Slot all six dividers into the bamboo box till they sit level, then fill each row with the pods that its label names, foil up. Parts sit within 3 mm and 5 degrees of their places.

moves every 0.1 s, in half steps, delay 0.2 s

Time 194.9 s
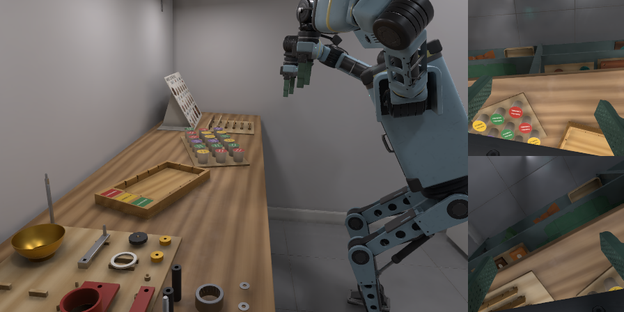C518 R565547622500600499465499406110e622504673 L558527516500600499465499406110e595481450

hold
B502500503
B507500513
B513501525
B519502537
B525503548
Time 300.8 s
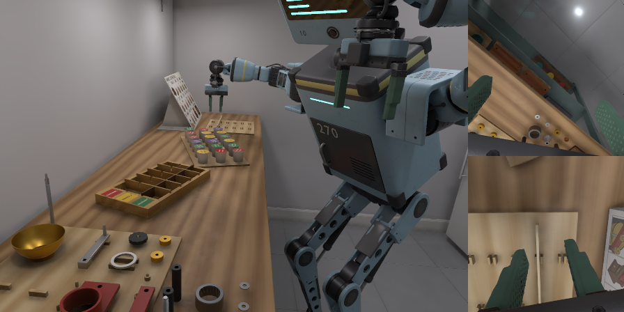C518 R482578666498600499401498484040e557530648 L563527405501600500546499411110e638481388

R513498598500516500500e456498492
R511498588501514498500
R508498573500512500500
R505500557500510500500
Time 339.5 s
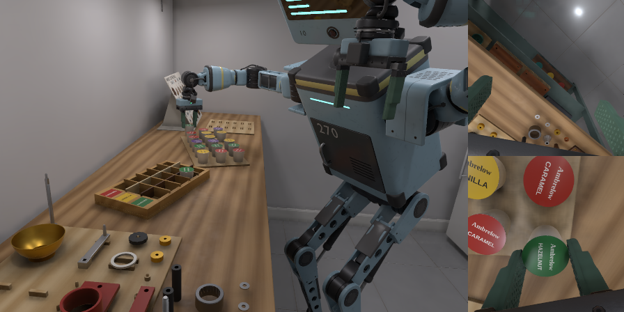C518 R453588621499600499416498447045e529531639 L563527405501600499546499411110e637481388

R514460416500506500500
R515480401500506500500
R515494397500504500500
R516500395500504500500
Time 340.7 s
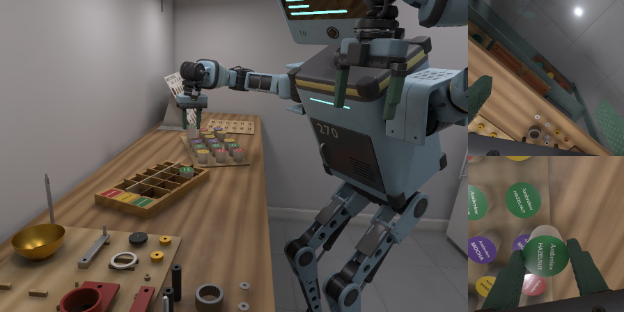C518 R464577561499600499411499455045e509534625 L563527405501600499546499411110e637481388

R516500395499506502500
R517500393497506501500
R519500394498504499500
R518500396500504500500
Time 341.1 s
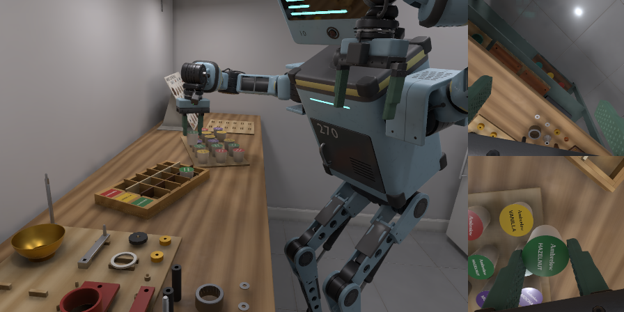C518 R468577535499600499409498459045e495537606 L563527405501600499546499411110e637481388

R517502398500504500500e465500413
R517502402497504501500e473496419
R515500415497504501500
R512500432500504500500
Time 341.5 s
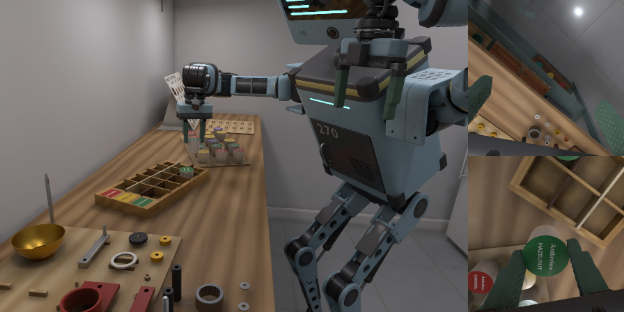C518 R472577512499600499407499462045e488537587 L563527404501600499546499411110e637481388

R509500450
R504500472
hold
R500500500
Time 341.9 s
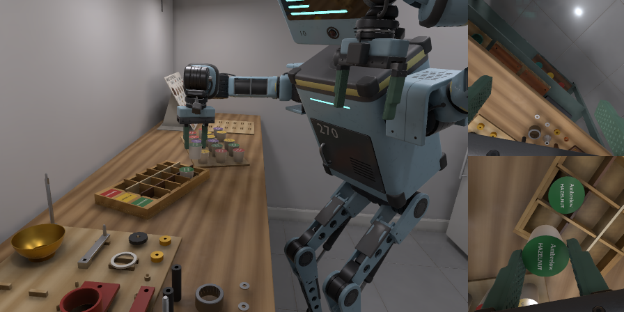C518 R474577501499600499407499464045e486537576 L563527404501600499546499411110e637481388

hold
R500504500
R500526500501500498500
R502552501502500496500
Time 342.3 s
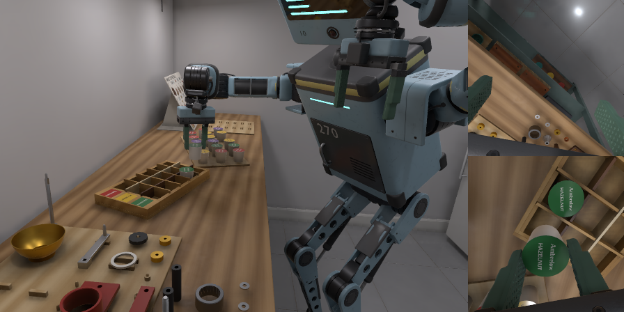C518 R474577501499600499407499464045e486537576 L563527405501600499546499411110e637481388

R503562499
R501558498
R500544500
R500530500
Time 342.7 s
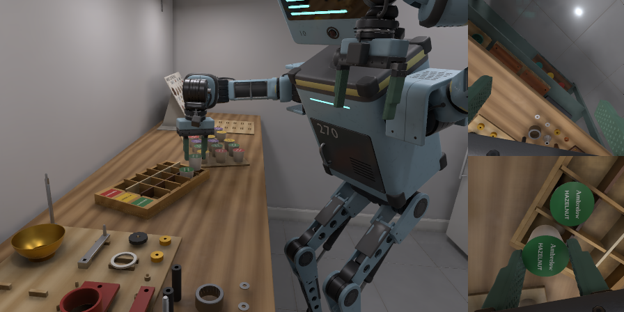C518 R474589501501600500407500464045e486543576 L563527405501600499546499411110e637481388

R500514500
hold
hold
R500500500500500500515
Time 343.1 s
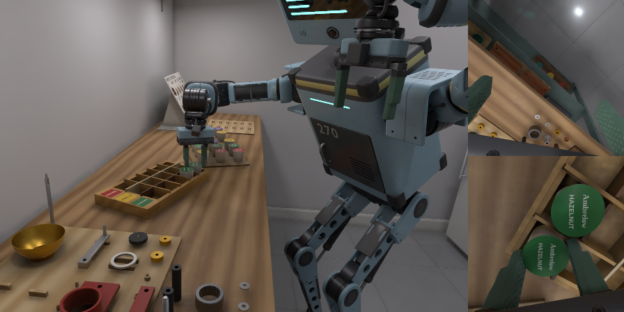C518 R474594501500600500407500464045e487545576 L563527405501600499546499411110e638481388

hold
hold
hold
R502496501
